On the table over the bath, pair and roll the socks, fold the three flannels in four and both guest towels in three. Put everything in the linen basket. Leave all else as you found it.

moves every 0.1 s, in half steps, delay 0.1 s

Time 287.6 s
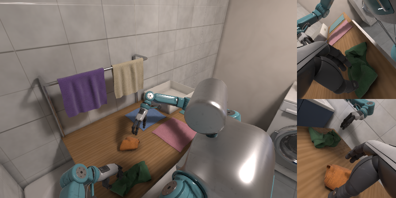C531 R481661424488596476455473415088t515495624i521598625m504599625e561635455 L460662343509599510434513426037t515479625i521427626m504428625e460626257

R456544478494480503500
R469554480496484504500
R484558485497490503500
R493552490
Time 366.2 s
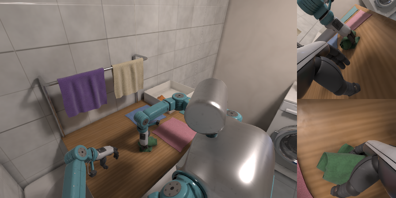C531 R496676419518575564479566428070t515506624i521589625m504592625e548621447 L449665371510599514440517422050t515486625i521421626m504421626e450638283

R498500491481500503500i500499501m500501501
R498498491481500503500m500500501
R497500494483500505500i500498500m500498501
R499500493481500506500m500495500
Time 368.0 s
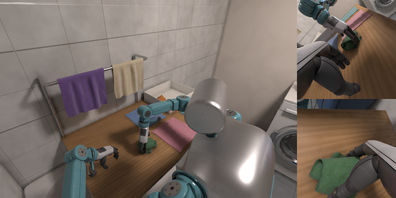C531 R494676412509594534474535410096t515490624i521603625m504603626e555628452 L449665371510599514440517422050t515486625i521421626m504421626e450637283

R498498491491500502500
R498498491491500502500
R496500493493500501500
R496500493493500501500e501498501
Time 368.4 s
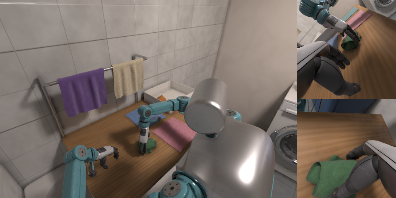C531 R494676410508596528473529408096t515490624i521602625m504604626e555629452 L449665371510599514440517422050t515486625i521421626m504421626e450638283

R498498491493500504500
R499498493493500504500
R499500496
hold
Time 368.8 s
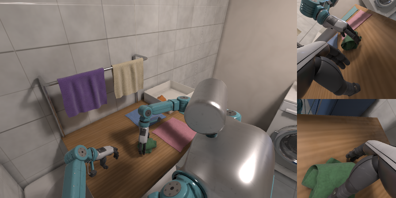C531 R493676408506597523473524407096t515490624i521602625m504604626e556630452 L449665371510599514440517422050t515486625i521421626m504421626e450638283

hold
hold
R500488500496500501500
R501474501491500502500
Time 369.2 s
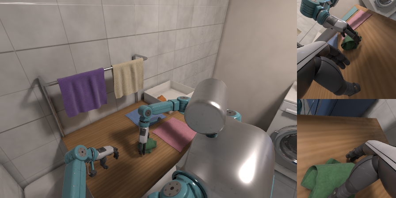C531 R493675408506597522472523407096t515490624i521602625m504604626e556629453 L449665371510599514440517422050t515486625i521421626m504421626e450638283

R503462503484500503500
R503454506478500506500
R504458513473500508500
R506468522468500510500
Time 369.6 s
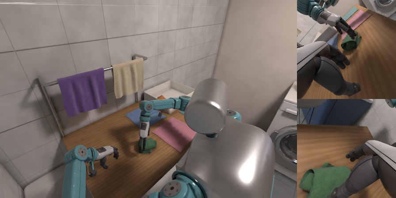C531 R493666409502600507472507404096t515490624i521602625m504604626e561630455 L449665371510599514440517422050t515486625i521421626m504421626e450638283

R508478533467500508500
R509484540468500510500
R512494540470500508500
R513502539474500507500
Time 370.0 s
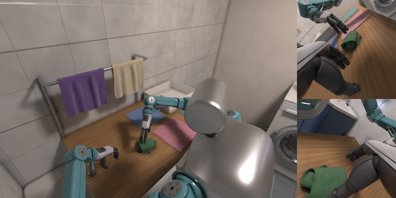C531 R495662416495598483472482406096t515490624i521602625m504604626e569635458 L449665371510599514440517422050t515486625i521421626m504421626e450638283

R510504532483500505500
R504504523489500502500
R502502511493500501500
R501502504
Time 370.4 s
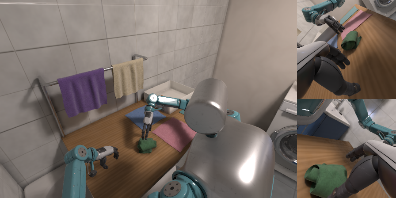C531 R496663420492596473473472408096t515490624i521602625m504604626e572639459 L449665371510599514440517422050t515486625i521421626m504421626e450638283

hold
hold
R501504489504502499500 Lt500498500i500502500m500502500
R501510480509502498500 L503500500500498500500t500497500i500503500
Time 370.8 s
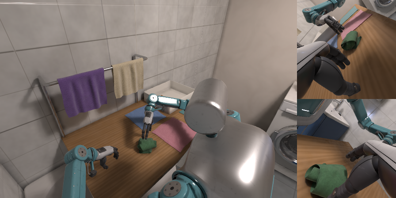C531 R497663420492596474472473408096t515490624i521602625m504604626e572639459 L449665371510599514440517422049t515485625i521421626m504421626e450638283

R501520475514504495500e499490501 L506500500500496500500t500498500i500501500
R501528475519504494500 L511500501500494500500
R502536485522504494500 L520500504500490500500
R500538497522504494500 L527502506500488500500
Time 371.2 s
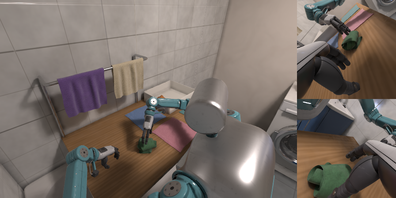C531 R497669416496599487469486406096t515490624i521602625m504604626e572637459 L452665371509599514444517419046t515484625i521423626m504422626e451637281

R501528513519504494500 L535500509500484500500
R503514524512502495500 L542500511500482500500
R504504537 L543500512501482499500
R503500545 L540502512501482499500
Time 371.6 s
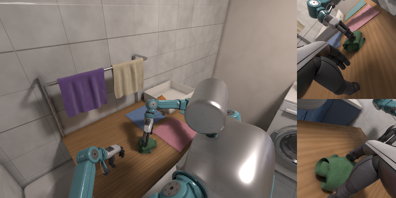C531 R498673421499600496467496406096t515490624i521602625m504604626e571636459 L460665374507599515454517413046t515484625i521423626m504423626e452637278

R502496547 L539502511500482500500
R503498545 L539502511500484500500
R503500545 L542502514499484499500
R502502544 L543504515497484500500
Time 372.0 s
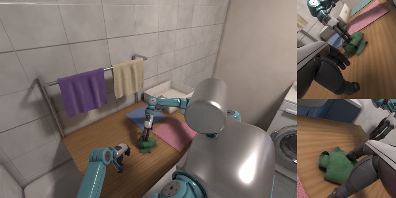C531 R498673431499600496467496406096t515490624i521602625m504604626e573635460 L468666376506599516466517407046t515484625i521423626m504423626e452637277

R500502543 L544502517499484501500e493500517
R500504543 L544504517499484501500
R502504541 L544504517497482500500
R502500538501502501500e503488503 L544504517497482500500
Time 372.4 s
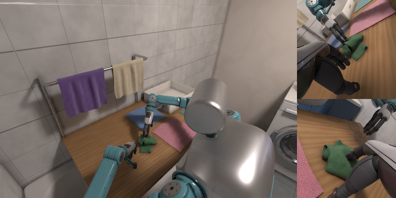C531 R499674440499600496467496406096t515490624i521602625m504604626e573635460 L478666379503599514478514404046t515484625i521423626m504423626e451639282

R505488533499506501500 L539504516499484501500
R506476527499508501500 L532506515500486500500
R505470520499508501500 L523508511500490500500
R504468513497506500500 L515506508500494500500
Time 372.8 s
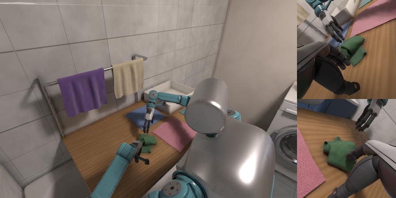C531 R500669446498600495463494407096t515490624i521602625m504604626e575632462 L485668383501599514488514402046t515484625i521423626m504423626e451642289

R503472506497504500500 L510502505500496500500
R503482503499502501500 L505502503500496500500
R501492501 L504502502
hold
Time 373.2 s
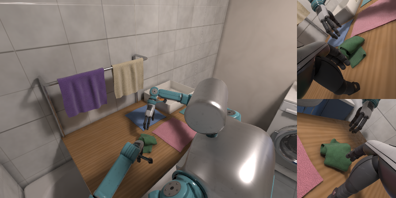C531 R500665447497600494461493408096t515490624i521602625m504604626e576631462 L486668383501599514491514401046t515484625i521423626m504423626e451643291

hold
hold
hold
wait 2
L502500509499498499500
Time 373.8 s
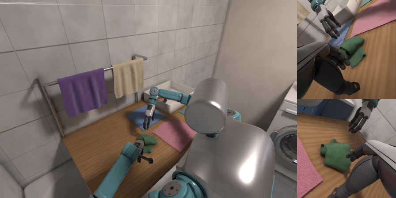C531 R500665447497600494461493408096t515490624i521602625m504604626e576631462 L486668383501599514491514401046t515484625i521423626m504423626e451643290

L509502519497498500500
R500500500 L514506528496496501500
L516510536496494501500
L516514539494494500500
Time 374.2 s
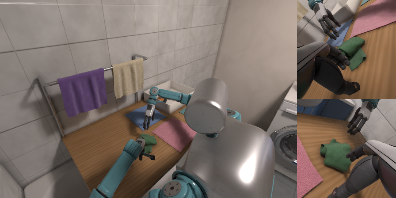C531 R500665447497600494461493408096t515490624i521602625m504604626e576631462 L489669389500599511494511401046t515484625i521423626m504423626e451646299

L516518539494494500500
L513522539496492501500
L509526537496492501500
L507530534494494500500
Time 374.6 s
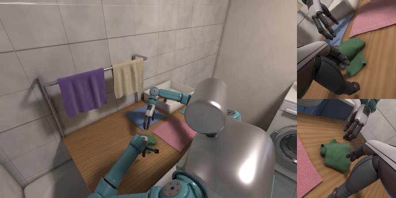C531 R500665447497600494461493408096t515490624i521602625m504604626e576631462 L492674397500600507499507400046t515484625i521423626m504423626e453649311

L505534530496496501500
L502534523
L501532516
L500524508
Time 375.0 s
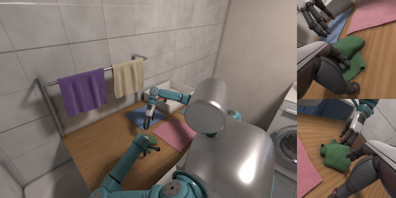C531 R500665447497600494461493408096t515490624i521602625m504604626e576631462 L492681402499600505501505400046t515484625i521423626m504423626e456653315

L500516506
L500510503
hold
Lt500499500
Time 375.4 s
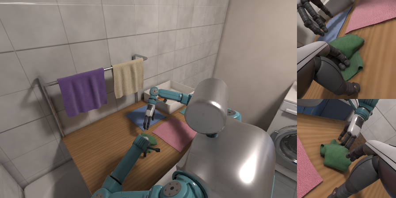C531 R500665447497600494461493408096t515490624i521602625m504604626e576631462 L492683403499600505501505400047t515485625i521423626m504423626e456653315

hold
Lt500497500i500503500m500503500
L499508501t500495500i500506500m500505500
L498506504501500499500m500506500
L500506506i500506500m500506500
L498506507503500500500t500494500i500506500m500506500
